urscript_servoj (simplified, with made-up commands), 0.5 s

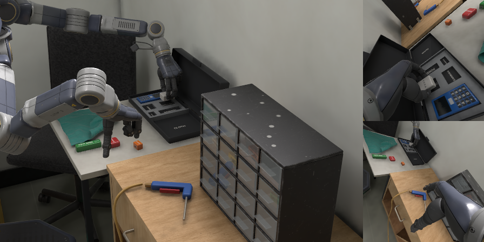R joints 78 72 -40 65 85 -111 -64, 407 -523 225, 0 0 -100, 67 74 0, 96, tips 15 -12 123, 23 106 124, 6 106 125, -10 40 66, -22 39 60. L joints 23 70 -75 38 102 -66 -70, 639 135 32, 1 -1 -100, -28 96 -1, 30, tips 15 -23 124, 24 -68 125, 6 -68 126, -10 -42 56, -22 -42 51. Torso joints 553. Base. Camera 314 -1838 996, 17 86 -48, 98 -19 0
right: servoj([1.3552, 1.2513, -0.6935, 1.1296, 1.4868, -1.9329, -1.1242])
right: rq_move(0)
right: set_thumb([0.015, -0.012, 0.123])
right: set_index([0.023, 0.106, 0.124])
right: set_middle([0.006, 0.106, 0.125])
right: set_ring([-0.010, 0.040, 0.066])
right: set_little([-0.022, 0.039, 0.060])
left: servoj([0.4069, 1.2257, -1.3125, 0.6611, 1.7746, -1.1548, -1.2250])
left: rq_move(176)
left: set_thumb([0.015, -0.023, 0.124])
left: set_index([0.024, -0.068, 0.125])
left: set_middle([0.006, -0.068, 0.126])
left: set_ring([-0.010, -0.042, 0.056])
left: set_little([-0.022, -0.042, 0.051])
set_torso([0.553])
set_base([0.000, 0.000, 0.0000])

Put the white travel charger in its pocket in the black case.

right: servoj([1.3550, 1.2515, -0.6937, 1.1288, 1.4866, -1.9328, -1.1247])
right: set_middle([0.005, 0.106, 0.125])
right: set_little([-0.021, 0.039, 0.060])
left: servoj([0.4470, 1.1629, -1.2918, 0.7041, 1.7699, -1.0920, -1.2901])
left: rq_move(216)
left: set_thumb([0.017, -0.041, 0.119])
left: set_index([0.023, -0.059, 0.123])
left: set_middle([0.005, -0.058, 0.123])
left: set_little([-0.021, -0.041, 0.051])
set_base([0.000, 0.000, 0.0001])
